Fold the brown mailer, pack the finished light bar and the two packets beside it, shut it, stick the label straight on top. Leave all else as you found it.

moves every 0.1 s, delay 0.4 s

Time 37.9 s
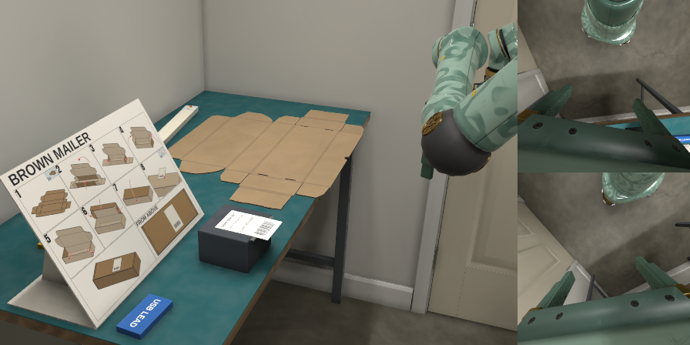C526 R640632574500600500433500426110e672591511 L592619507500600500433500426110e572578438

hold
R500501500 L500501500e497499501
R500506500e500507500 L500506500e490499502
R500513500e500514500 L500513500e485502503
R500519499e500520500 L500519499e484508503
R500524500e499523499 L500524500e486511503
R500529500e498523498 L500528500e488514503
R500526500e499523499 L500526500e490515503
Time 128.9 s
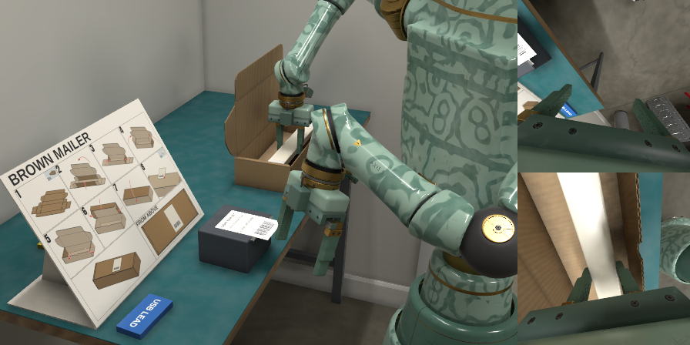C526 R525662619500600499594500465044e563552646 L521638459477597488548501412110e582603415

hold
R501498500
hold
hold
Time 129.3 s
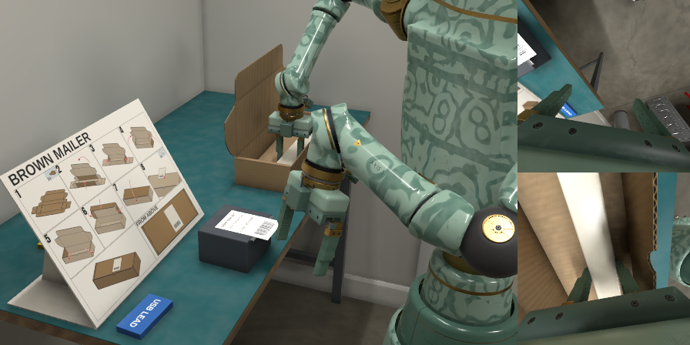C526 R526669619500600499594500465044e559556645 L521638459477597488548500412110e582603415

hold
hold
hold
hold
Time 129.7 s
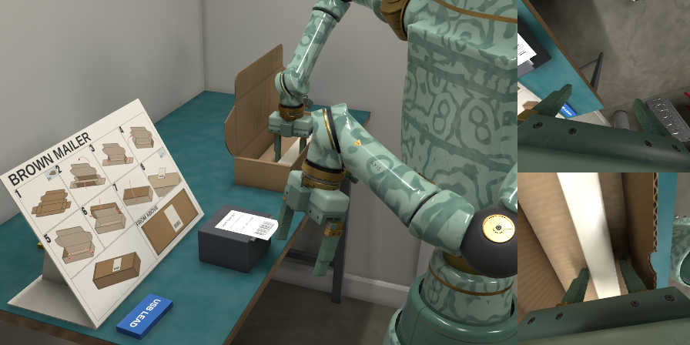C526 R526669620500600499594500465056e560555645 L521638459477597488548501412110e582603415

hold
hold
R501500500
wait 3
R500484500
R500468500
R501454501
R500447499500501500508e530476503
R496442496500506500500e531477502
R493440491499513501518e526479499
R490437486498519501500e522480498
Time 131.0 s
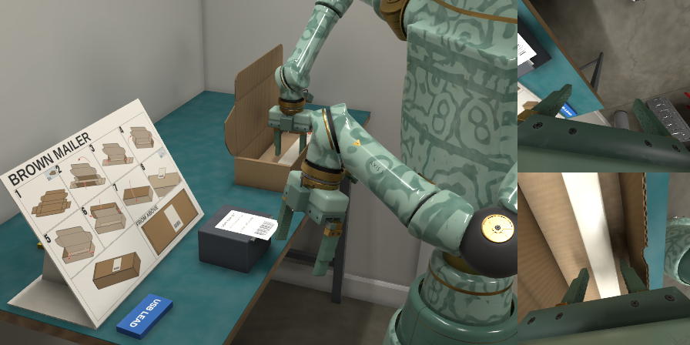C526 R526662620500600499594500465056e563552646 L521638459477597488548500412110e582603415

R488436484498522501511e516482497
R487435483498523501500e511483496
R487436483498524501511
R486436483497524501500
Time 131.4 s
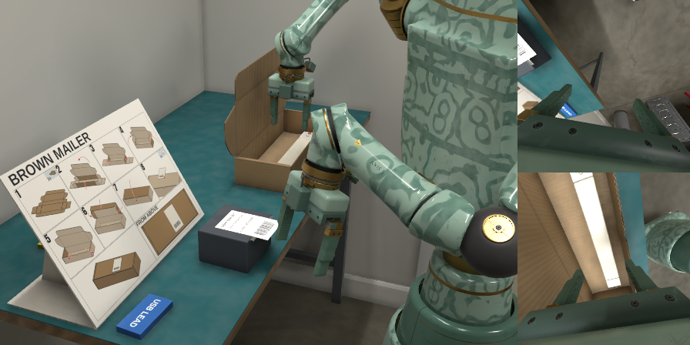C526 R524639618499600499590501457075e575542647 L522638459477597488548500413110e582603415

R487437483497523501509
R488443484498521501500
R490451486498519501503e497481492
R492463489498514501500
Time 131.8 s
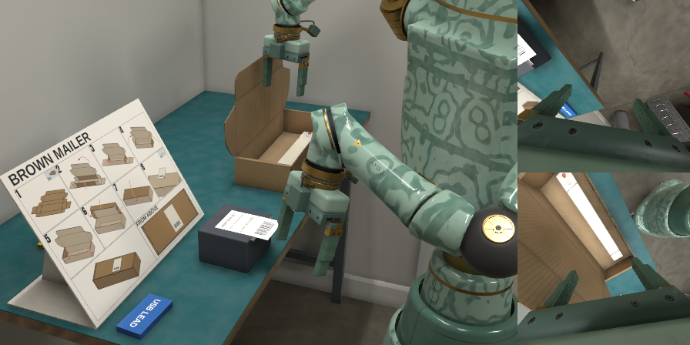C526 R519613611496600498572501430097e581534645 L522638459477597488548500413110e582603415

R495474493498510501500
R497485496
R498491498500503500500
hold
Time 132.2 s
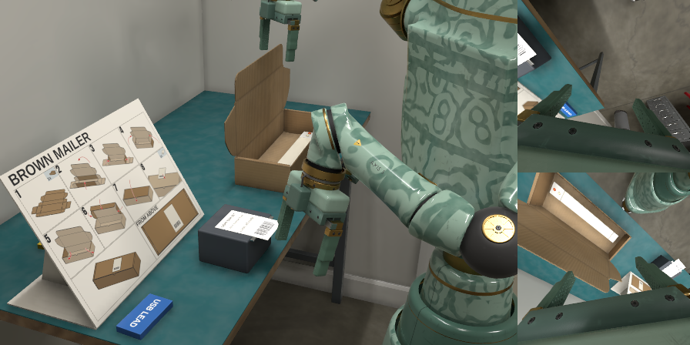C526 R514590604493600497548501412109e580525642 L522638459477597488548500413110e582603415

hold
hold
hold
B502500502
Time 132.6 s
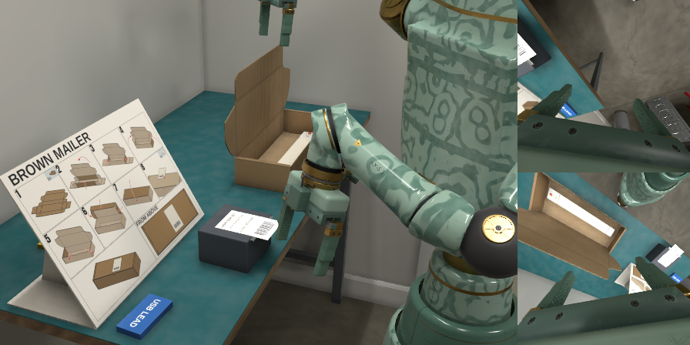C526 R513582602492600497539500408109e579521640 L522638459477597488548500412110e582603415

B505499504
B508499508
B511498511
B515497514
B519497517
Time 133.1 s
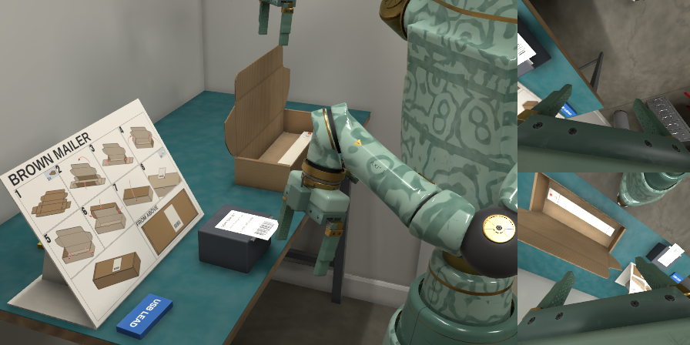C526 R512582602492600497539500408109e579521639 L521638459477597488549501413110e582603414

B521496521
B524496523
B526496525
B529495527
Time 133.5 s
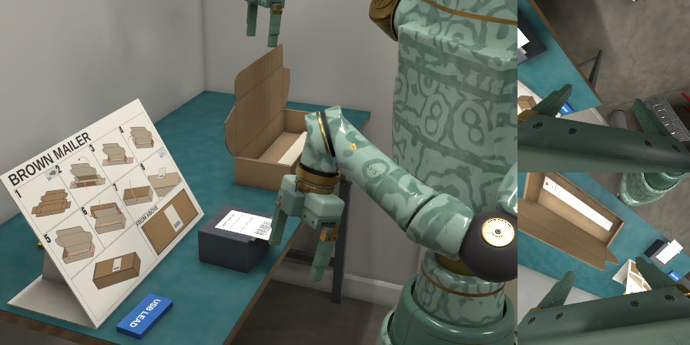C526 R504582597492600497542500409109e571521637 L518638454478597487552501414110e581603413

B530495529
B532495530
B533495531
B534494532
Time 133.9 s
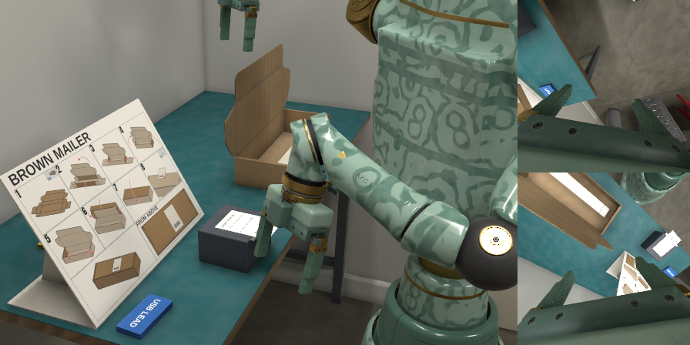C526 R489582587493600496548500412109e554521632 L513638445479597486557501418110e578603408

B534494532
B534494532
B533495532
B532495531
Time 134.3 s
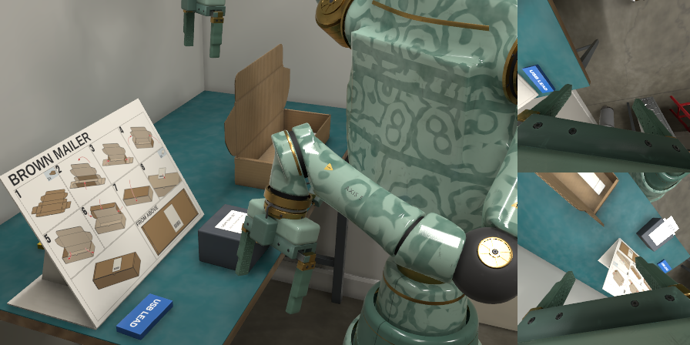C526 R470582571493600496556500417109e532521622 L507638433480597484564501423110e575603402

B531495529
B529495527
B527495526
B525496524
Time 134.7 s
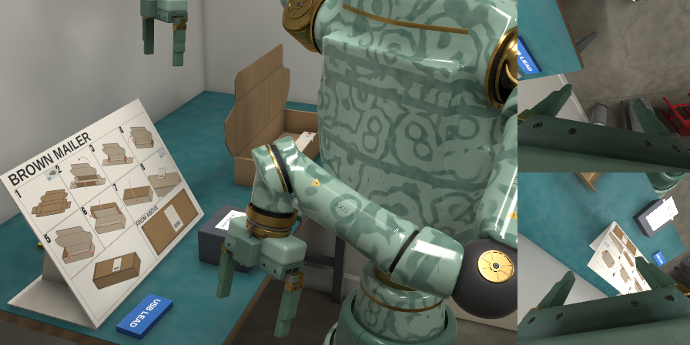C526 R452582554494600495563500422109e509521610 L502638419482597482571500430110e573603395

B522496521
B519497518
B516497516
B513498513
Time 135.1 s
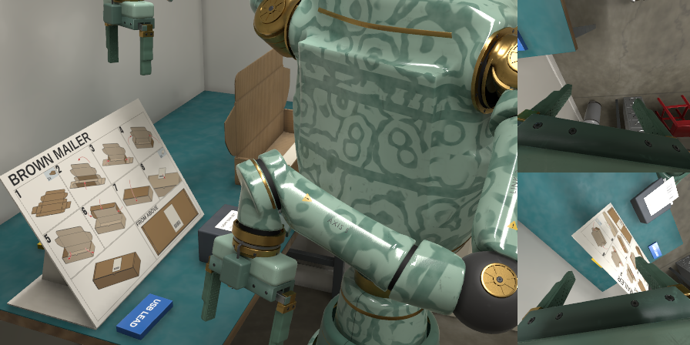C526 R438582538494600494569500428109e490521598 L498638408483597481576501436110e571603388

B510498509
B507499505
hold
hold
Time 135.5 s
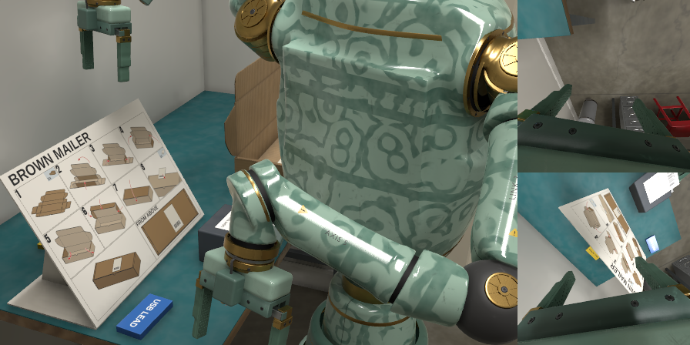C526 R430582527494600494573500431109e477521589 L497638400484597480580501440110e570603384

hold
hold
hold
R495502512500488500500 L498502516
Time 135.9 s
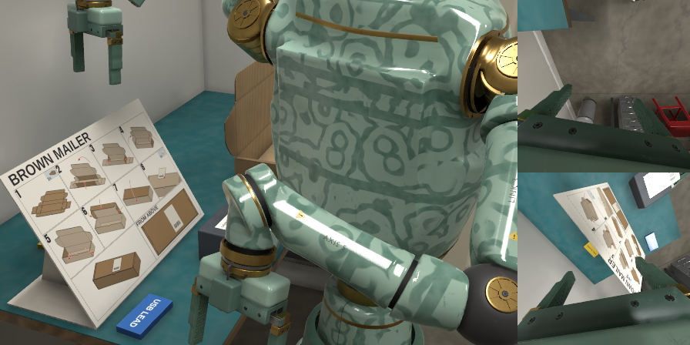C526 R428582524494600494574500432109e473521586 L496638398484597480580500441110e570603382

R491504526499476500500 L497504534
R487506535498469500500 L495507553
R486506538499467500500 L492508564500501500500
R486506537499466500500 L486509566500507501500e468512531
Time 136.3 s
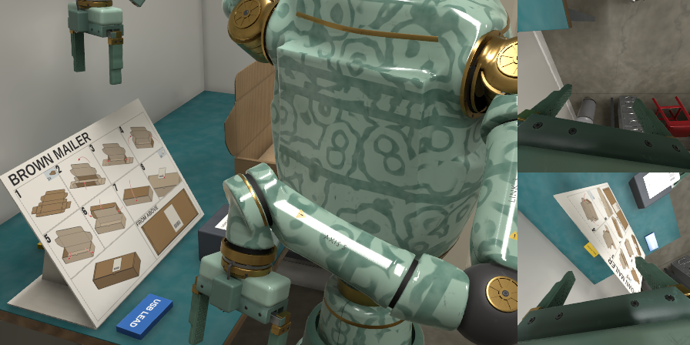C526 R428582524494600494575500433109e473521586 L496638398484597480581500441110e570603382

R487508536499466499500 L480509561499515503500e473516536
R486513535499466500500 L473507551499525505500
R486520531499466500500e494525505 L468505539499531507500
R485533523499466500500e487530502 L466504529499535507500
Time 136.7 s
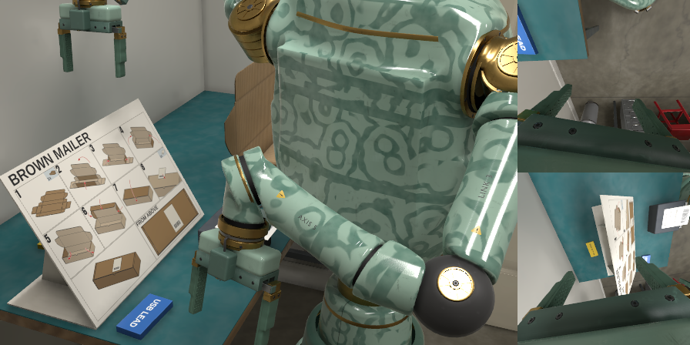C526 R422584538499599490596498472109e476530592 L493641421484597479580500439110e561605388

R484546515500466500500 L467503524499536508500
R483557507500468500500 L466502522499536508500
R484563502499470500500 L467502522499535508500
R484565496499470501500 L467502522499535508500
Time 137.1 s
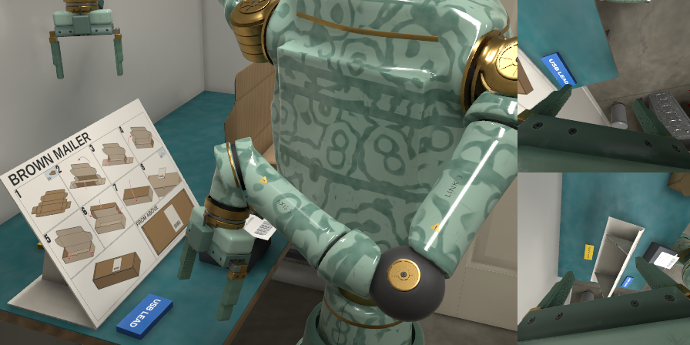C526 R417591552505599487598497521109e476540595 L481644440471595486553504415110e551610402

R483563490499470501500 L468503522499535508500
R483555474499472501500 L470509520499534508500
R483547459499474501500 L474516517499530507500
R484538448499477501500 L484520510499519505500
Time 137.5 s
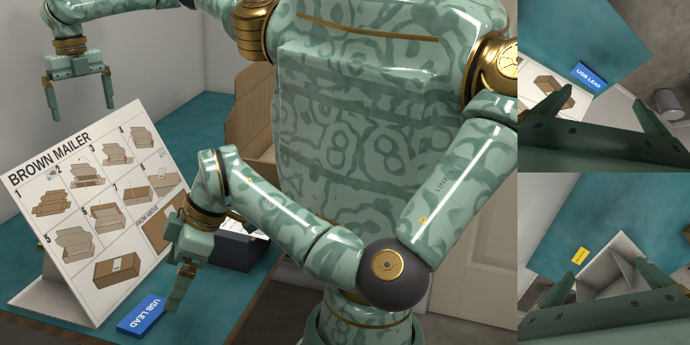C526 R410615554512599489579497562109e468551593 L467646450459591502505504400110e547609405

R485532445499479501500 L494520503500508503500
R488531453499484501500 L500516500
R492533464500488501500 L501509499
R496530480500494501500 L500503499
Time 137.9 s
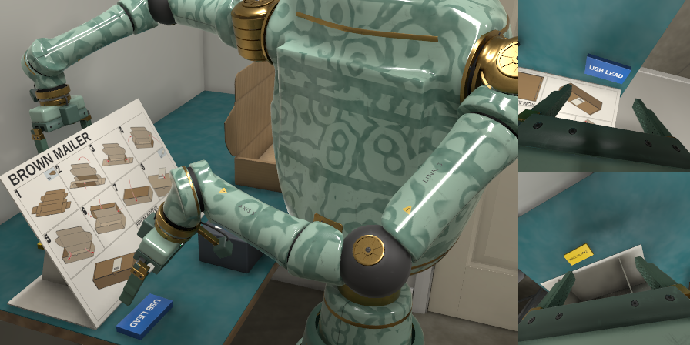C526 R403637542516598493548499587109e454557584 L456651458455587519461501408110e542606408

R499524493
R500515499
R500508500
hold
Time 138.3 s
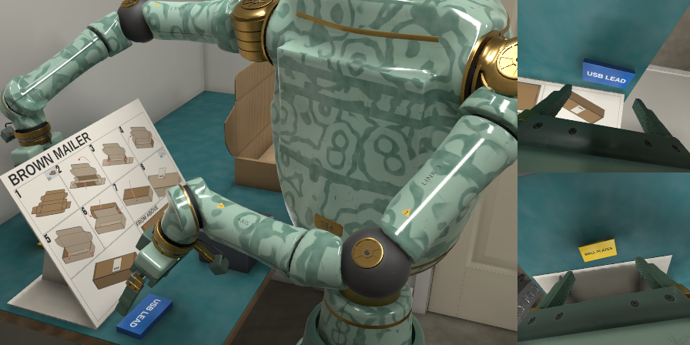C526 R398651525517598496528499596109e441564568 L455656459455587521458500409110e543608410

hold
hold
R501512498e496501493 L501511500499500497500
R501524495 L500521500498500495500
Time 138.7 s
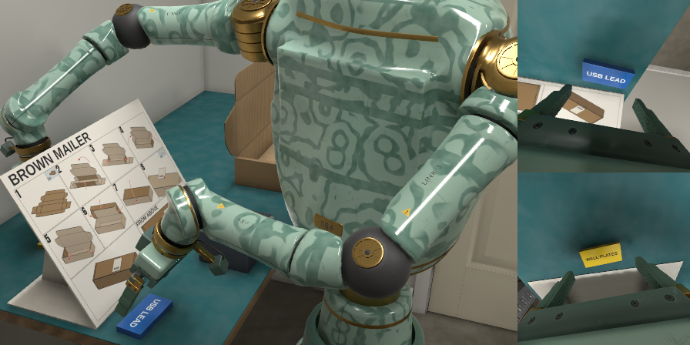C526 R398656524517598495528500596109e439566564 L455656458455587521458500409110e543608410

R500527495 L499524501498500495500
R500523497 L500519501498500497500
R501519499 L501516500
R501516500 L501514500
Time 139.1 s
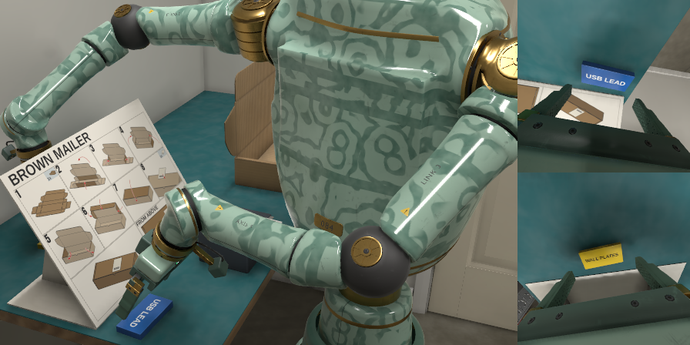C526 R398660524517598495528500596109e438567563 L455659458457588520458500409110e542608411

R500510500 L500509500
L500504500
R500501500
R500501500500500500469 L501500500500500500478
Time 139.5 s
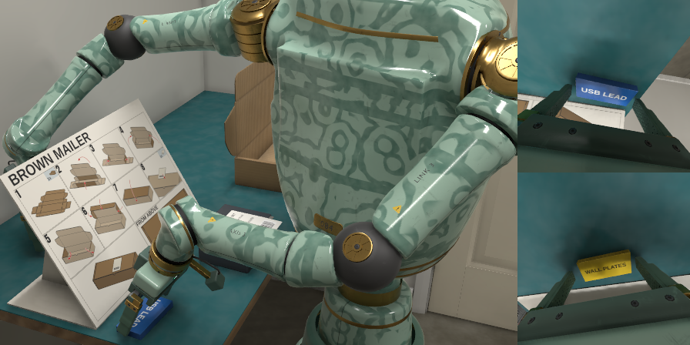C526 R398669523517598495528500596109e436571558 L455667459460590519458500409110e541609415

hold
hold
hold
R501500500 L500498500
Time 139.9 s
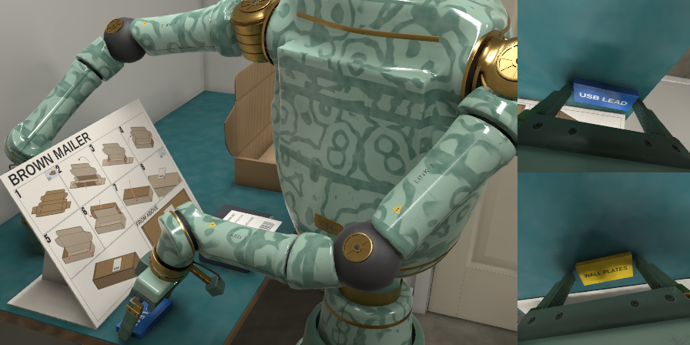C526 R398671522517598496528500596109e436572557 L455669459460590518458500409108e541610416

R501491500 L499489500
R500481501 L499479500
R500476501 L500476500
R501479500 L501480500
R500487500 L500487500
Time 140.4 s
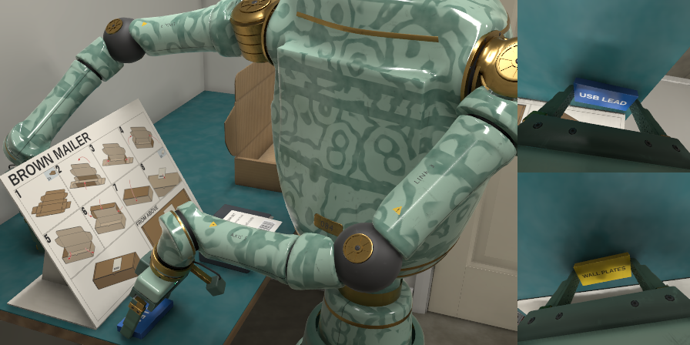C526 R398670522517598496528499596089e436571557 L455668458460590518458500409097e541610416

R500493500 L500493500
R500497500
hold
hold
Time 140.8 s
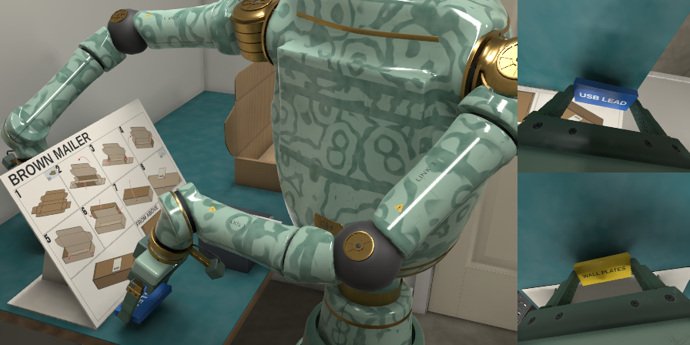C526 R398662522516599495528500596089e437568561 L455660458460590518458500409097e540608414

R501484507498507500500 L501485500e497492494
R501467514496514500500 L502470498500499500500
R502450522494522500500 L508462486500493499500
R502441526493526499500 L516466471500487498500
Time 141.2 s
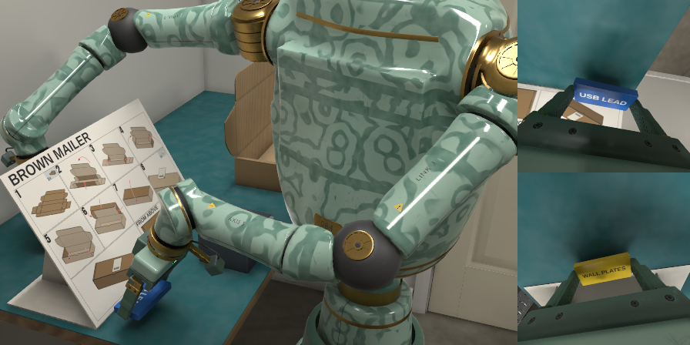C526 R398661522517598496528500596089e437568561 L455659458460590519458500409097e540608413

R501435528493529499500 L521473459500482497500
R501434528493529499500 L525480453500479496500
R502435525492530499500e535493531 L526484451500477496500
R503436520492531498500e533494525 L527485450499477496500
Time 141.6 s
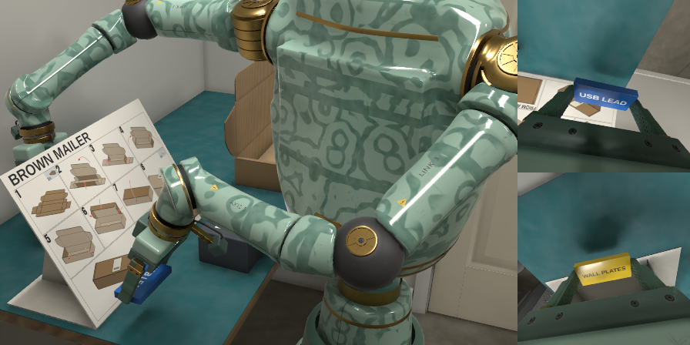C526 R398647529514598486550505587089e442563571 L457648455460590516464500407097e540604409

R505443503491533498500e528493519 L527485450499477496500
R507450485491534499500e521492513 L527485450500477496500
R509457467491535499500 L526486453500479496500
R511463457491535499500 L524487457500481496500
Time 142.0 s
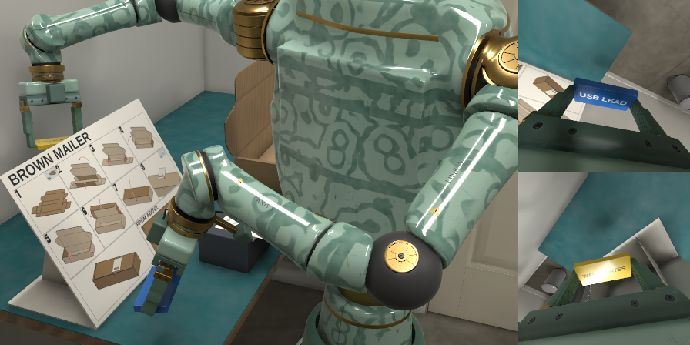C526 R398620539505596471581513557089e457557586 L467639436461592504493502400097e548601396

R512466453490534499500 L518490467500484497500
R512466453490534499500 L513493477500488498500
R511466453490535499500e490495494 L508496486500493498500
R511467453490535499500 L505498492
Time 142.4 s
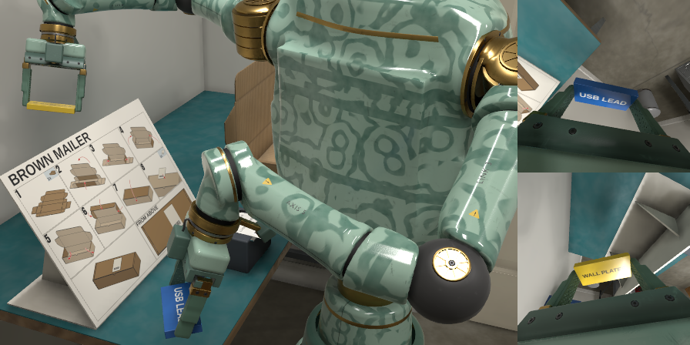C526 R401600532489592461598516510089e467554593 L478633417466594493523501403097e557597385

R512467453491534499500
R513468454491534499500 L500499499
R512469455491533499500
R512472456491532499500
